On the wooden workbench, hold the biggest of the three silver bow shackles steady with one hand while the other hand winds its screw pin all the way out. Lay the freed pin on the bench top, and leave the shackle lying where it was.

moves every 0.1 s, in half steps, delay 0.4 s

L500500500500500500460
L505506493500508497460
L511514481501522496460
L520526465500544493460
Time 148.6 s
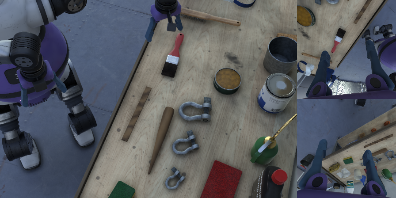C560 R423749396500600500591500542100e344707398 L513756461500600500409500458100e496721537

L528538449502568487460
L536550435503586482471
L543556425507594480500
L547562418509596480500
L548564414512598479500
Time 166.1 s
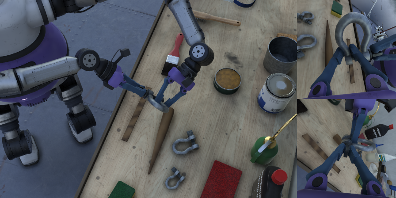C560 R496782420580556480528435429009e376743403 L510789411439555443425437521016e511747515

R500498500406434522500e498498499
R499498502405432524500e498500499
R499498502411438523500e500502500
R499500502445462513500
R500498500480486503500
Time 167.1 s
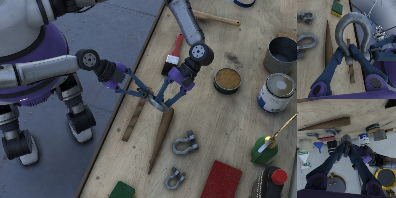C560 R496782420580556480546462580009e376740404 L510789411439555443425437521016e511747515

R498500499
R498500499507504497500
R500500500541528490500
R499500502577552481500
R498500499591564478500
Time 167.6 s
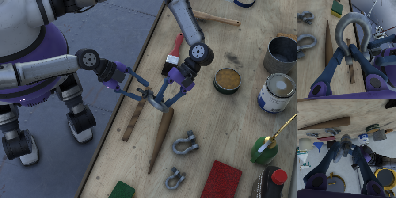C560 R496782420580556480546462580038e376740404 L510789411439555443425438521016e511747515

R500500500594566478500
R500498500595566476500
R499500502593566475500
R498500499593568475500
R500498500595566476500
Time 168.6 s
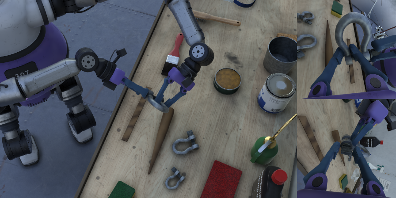C560 R496782419581556481525439425038e377763401 L510789411439555443425438521016e511747515

R497500500588562479463e498500499
R499500502554538486500
R499498502519514494500
hold
R500498500493496503500
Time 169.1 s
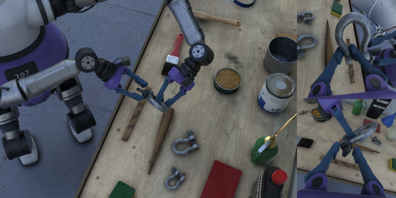C560 R496782420581556481463523410021e377763401 L510789411439555443425438521016e511747515

R500500500459472510500
R499500502423446519500
R497498500408436523500
R497498500406434522500
R499498502406434522500
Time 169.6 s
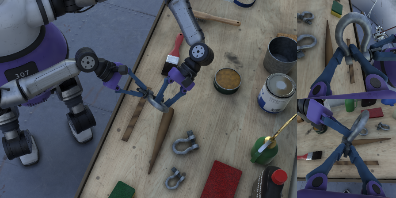C560 R496782420580556481457533416009e377762401 L510789411439555443425437521016e511747515

R499498502403434523500
R499498502403434523500
R497498500405434524500
R498498499405434524500 L500496500500500503500
R500498500405434524500e499478509
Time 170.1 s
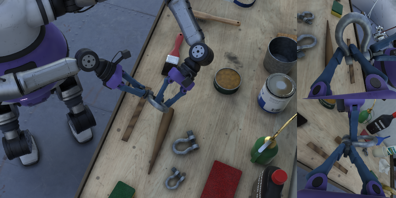C560 R496782420580556481515449416009e377748402 L510789411439555443425438521016e511747515

R499498502405434524500e499496502 L499496502
R499498502405434524500e497496500
R497498500405432524500e498496499
R499498502412438521500e498500499
R500500500445462513500
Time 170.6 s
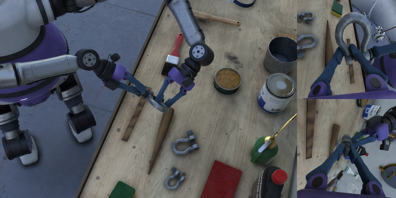C560 R496782420580556480559419508009e376740404 L510789411439555443425437521016e511747515

R500500500480486503500
R500498500
hold
R500498500500500500529
hold
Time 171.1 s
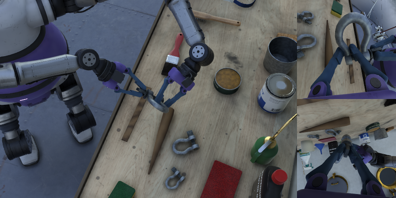C560 R496782420580556480546461580009e376739404 L510789411439555443425437521016e511747515

hold
R499500502
hold
hold
R498500499507504497500
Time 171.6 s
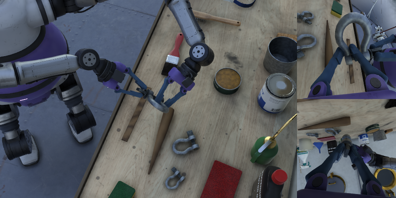C560 R496782420580556480546462580035e376739404 L510789411438554443425437521016e511747515

R498500499540528489500
R500498500576552482500
R499498502592564477500
R500500500595566476500
R500500500595566476500
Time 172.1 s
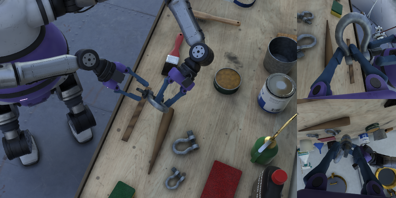C560 R495782420581556480551450570038e376741403 L510789411439555443425437521016e511747515

R498498499595566476500
R499498502595566476500
R499500502595566476500
R500500500595566476500
R500500500595568476500e505536506
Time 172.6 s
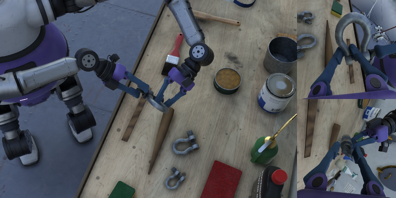C560 R495782420580556481550419470038e376753401 L510789411439554443425437521016e511747515

R499500502594566478500e500516503
R499498502593566475489e500504500
R499498502595566476500e498500499
R500500500588562479463e503498502
R500500500555540487500
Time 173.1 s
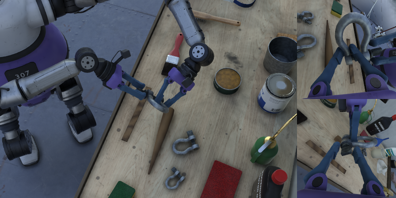C560 R495782420580556481492478403038e377764401 L510789411439555443425437521016e511748515

hold
hold
R499498502493494500500
R499500502460472508500
R499498502424448518500
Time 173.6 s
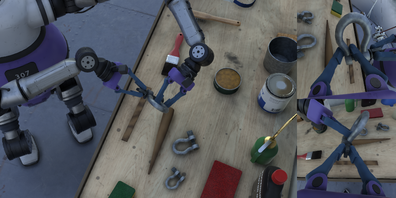C560 R496782420580556480454538420009e378765402 L510789411438555443425437521016e511748515

R499498502408436523500
R499498502405434524500
R497498500405434524500
R497498500406434522500
R497498500406434522500e497448508
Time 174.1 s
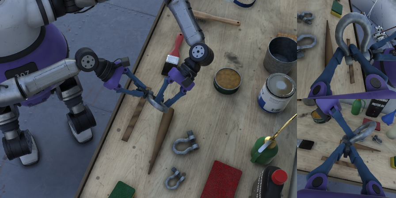C560 R496782420580556480483491402009e377757401 L510789411439554443425437521016e511748515

R499498502405434524500
R499498502405434524500
R499498502405434524500e501470513
R498498499403432523500e499486504
R498498499403432523500e499492502
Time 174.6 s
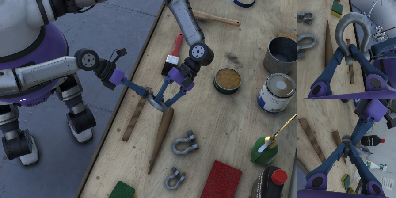C560 R495782420580556480544422455009e376743403 L510789410439555443425437520016e511747515

R498498499405434524500e499494502
R499498502412440521500e500500500
R499498502445462513500
hold
R500498500497498500500
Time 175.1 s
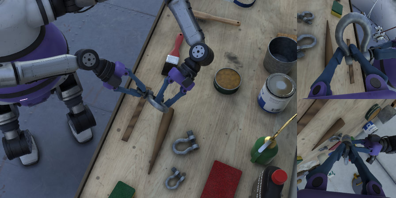C560 R495782420580556481555441559009e376738405 L510789410439554443425437520016e511747515

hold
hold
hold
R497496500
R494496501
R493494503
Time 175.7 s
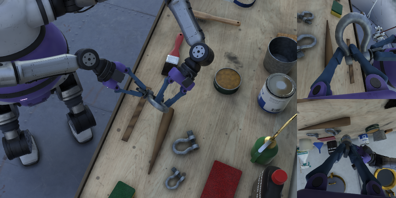C560 R495782420580556480546462580009e376738405 L510789411438554443425437521016e511747514

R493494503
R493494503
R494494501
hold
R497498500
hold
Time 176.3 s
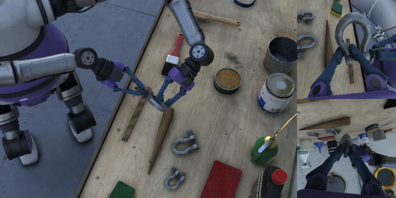C560 R494781420580556480546462580009e375737404 L510789411438554443425437521016e511747514

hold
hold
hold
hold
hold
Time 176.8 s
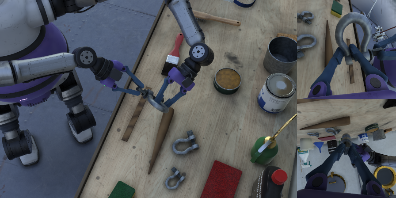C560 R493780420581556480546461580010e375736404 L510789411438554443425437521016e511747515

hold
hold
R499500502500500500511
hold
hold
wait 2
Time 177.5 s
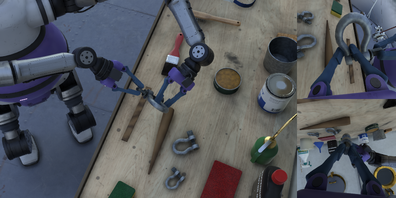C560 R493780420581556480546461580009e375736404 L510789411438554443425437521016e511747515

R503502500497498500500
R507504497
R507504497497498500500
R507504497496496499500
R504502501497498500500
